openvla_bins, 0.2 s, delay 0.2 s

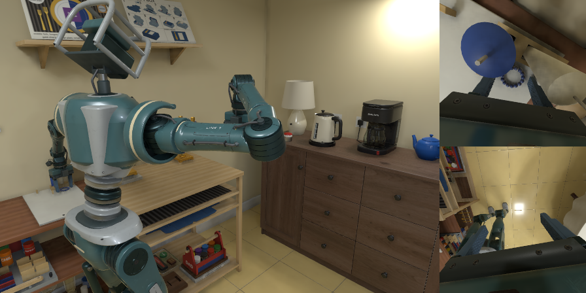R 74 7 981, 1 96 29, 79 17 -60, 110. L -863 228 1641, 2 96 29, 57 -25 78, 66. Base. Camera 696, -2 -96 -28

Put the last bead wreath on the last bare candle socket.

128 128 128 128 128 128 255 128 128 128 128 128 128 97 128 128 128
